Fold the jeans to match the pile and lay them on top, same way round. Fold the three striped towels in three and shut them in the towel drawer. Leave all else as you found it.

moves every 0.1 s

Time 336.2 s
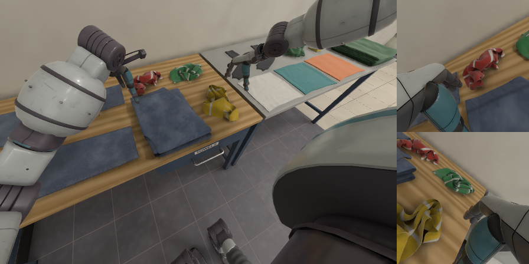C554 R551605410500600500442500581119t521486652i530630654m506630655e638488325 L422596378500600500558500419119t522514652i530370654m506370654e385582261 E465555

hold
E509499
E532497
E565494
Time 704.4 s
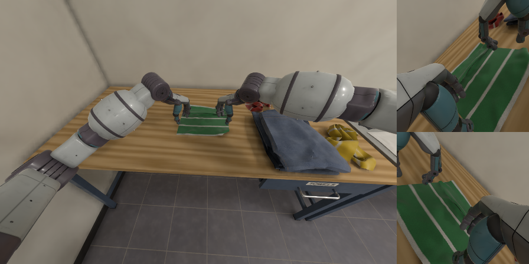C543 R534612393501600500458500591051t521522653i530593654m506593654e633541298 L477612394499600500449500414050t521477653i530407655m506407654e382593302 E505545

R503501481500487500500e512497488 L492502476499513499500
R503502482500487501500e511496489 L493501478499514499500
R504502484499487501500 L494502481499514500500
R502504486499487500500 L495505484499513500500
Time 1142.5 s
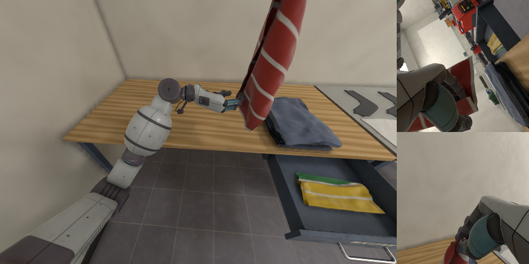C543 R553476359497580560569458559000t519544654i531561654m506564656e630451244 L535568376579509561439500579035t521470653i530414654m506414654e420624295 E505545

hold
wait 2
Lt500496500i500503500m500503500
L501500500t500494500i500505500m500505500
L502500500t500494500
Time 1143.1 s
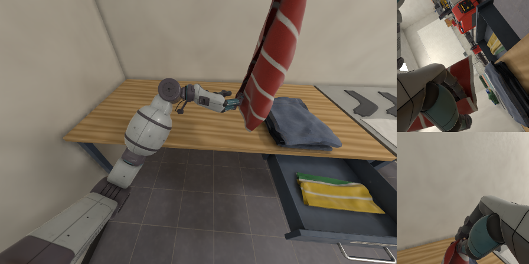C543 R553476359497580560569458559000t519544654i531561654m506564656e630451244 L535568377579509561439500579029t521466653i530417655m506417654e420624295 E505545

L502499500t500495500i500505500m500505500
L502499501t500495500i500505500m500505500
L502500501t500495500i500505500m500505500
L503500500t500495500i500505500m500505500
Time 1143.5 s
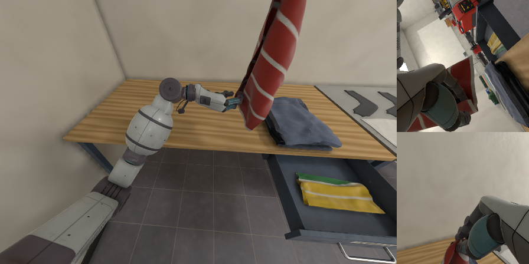C543 R553476359497580560569458559000t519544654i531561654m506564656e630451244 L536568377579509561439500579017t521460653i530423655m506423654e420623296 E505545

L503500500t500495500i500505500m500505500
Lt500495500i500505500m500505500
L502499501t500495500i500505500m500505500
L502499501t500495500i500505500m500505500
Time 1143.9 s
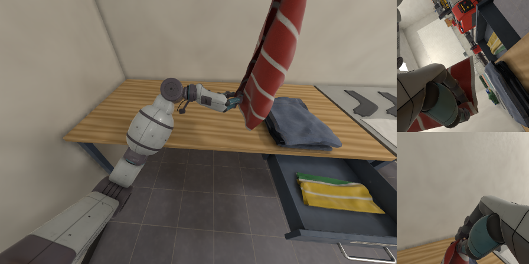C543 R553476359497580560569458559000t519544654i531561654m506564656e630451244 L537568377579509561439500579005t521454654i530429655m506429654e421623296 E505545

Lt500495500i500505500m500505500
Lt500495500i500506500m500505500
Lt500494500i500506500m500505500
Lt500493499i500507499m500505500
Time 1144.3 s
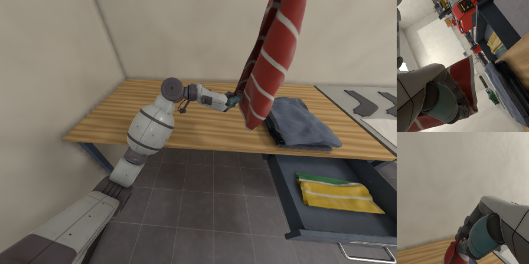C543 R553476359497580560569458559000t519544654i531561654m506564656e630451244 L538568377579509561439500579000t521451655i530433656m506435655e421623296 E505545

Lt500491497i500507497m500502499
Lt502478492i499515494m501506497
Lt503468487i499522491m501509495
Lt504465486i498524490m501510495
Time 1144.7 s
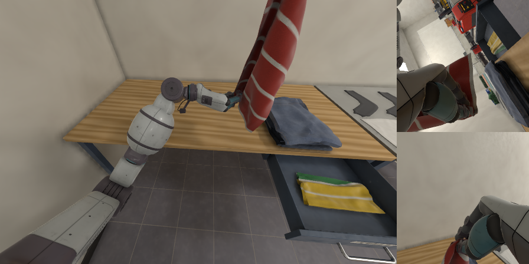C543 R553476359497580560569458559000t519544654i531561654m506564656e630451244 L538568377579509561439500579000t521450654i531434656m506437654e421623296 E505545

hold
hold
hold
Lm501510495
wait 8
L499500500
R500501499 L497499499499501501500
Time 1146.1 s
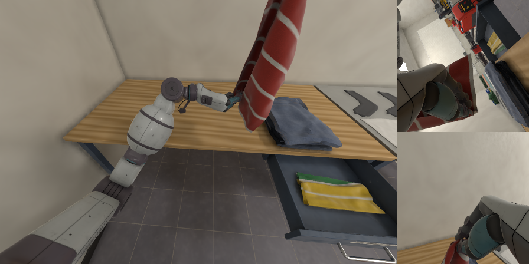C543 R553476359497580560569458559000t519544654i531561654m506564656e630451244 L538568377579509561439500579000t521449654i535437655m505437655e421623296 E505545

R501501499500499500500 L495499499
R501501499 L494499499499501501500
R501502499499499501500 L493499499499501501500
L493498499499501502500
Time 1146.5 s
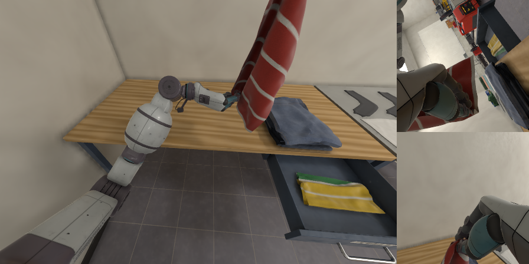C543 R553477359496581559569459560000t519544654i531561654m506564656e631452244 L535567377580511559440500580000t521449654i535437655m505437655e419622297 E505545

R501502500499499501500 L493499499499501502500
R501502499 L493499499499501502500
R501502499 L493499499499501501500
R500502499500499501500 L494498499499501501500
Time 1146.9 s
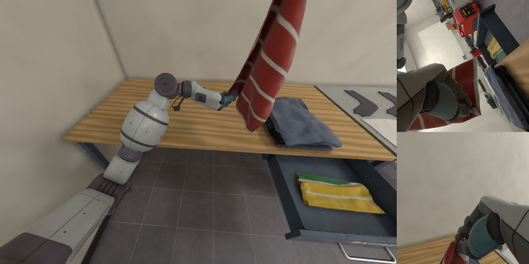C543 R554478359495581558568460561000t519544654i531561654m506564656e632453244 L532567376580514558441500581000t521449654i535437655m505437655e417621298 E505545

R500503499 L493498498499501502500
R501503499499499501500 L493498499499501502500
R501502499499499500500 L493498499499501501500
R501502499499499500500 L494499499499501501500
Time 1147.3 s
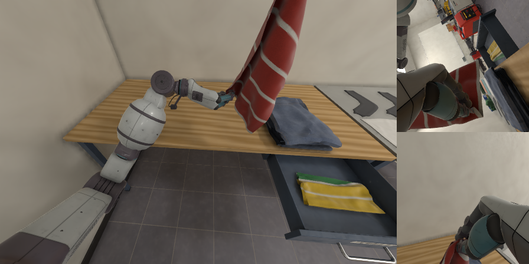C543 R554479358493581558568461562000t519544654i531561654m506564656e633454243 L529566376581516557442500582000t521449654i535437655m505437655e415619298 E505545

R501503499499499501500 L494498498499501502500
R501503499 L493498498499501502500
R501503499500499501500 L493498498499501501500
R501503499 L493499499499501501500
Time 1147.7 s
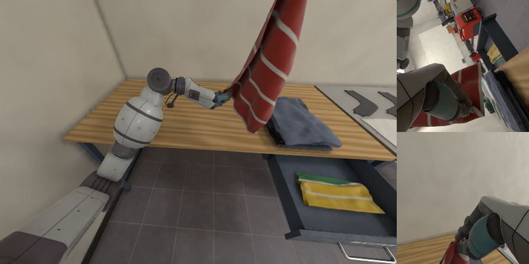C543 R554480358491582557567463564000t519544654i531561654m506564656e635455243 L526565375581519555444500583000t521449654i535437655m505437655e412618299 E505545

R501503499499499500500 L493499499499501502500
R500503499499499500500 L494498499499501502500
R500503499499499501500 L494498498499501501500
R501503499499499501500 L493499498499501501500
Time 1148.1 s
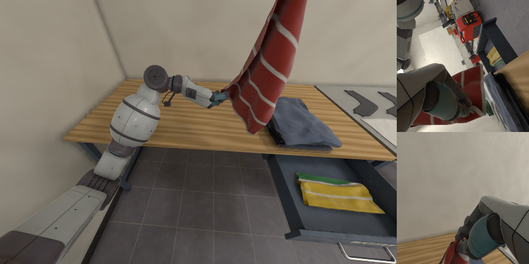C543 R554481357490582556567464565000t519544654i531561654m506564656e636456243 L524565374581521554445500583000t521449654i535437655m505437655e410616299 E505545

R501503499 L493499498499501502500
R501503499500499501500 L494498498499501502500
R501503499500498501500 L494498499499501501500
R501503498 L494498499499501501500
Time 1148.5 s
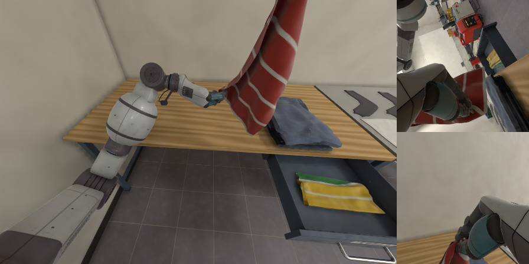C543 R555483357488583555566465567000t519544654i531561654m506564656e637457242 L521564373582524553446500584000t521449654i535437655m505437655e408615300 E505545

R501503498499499500500 L494499498499501502500
R501503499 L493498498499501502500
R501504499499499501500 L493498498499501501500
R500504499e505506502 L493498498499501501500
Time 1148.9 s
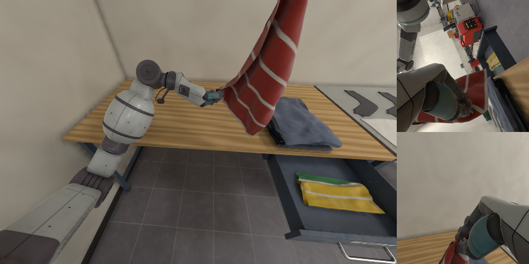C543 R555484356487583554565466568000t519544654i531561654m506564656e639459242 L518564372582526551447500585000t521449654i535437655m505437655e406613300 E505545

R501504499499499501500 L494499498499501502500
R501504499 L494499499499501502500
R501503498499499501500 L494499498498501501500
R501503498 L494498498498501501500
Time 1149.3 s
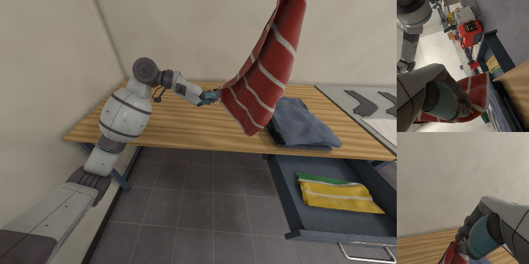C543 R555486356485584553565468569000t519544654i531561654m506564656e640461242 L515563371582529550448500585000t521449654i535437655m505437655e404612301 E505545

R501504499 L494498498499501502500
R501504499499499501500 L494498498
R501504499 L494499498499501502500e492494501
R501504499499499500500 L494499498499501502500
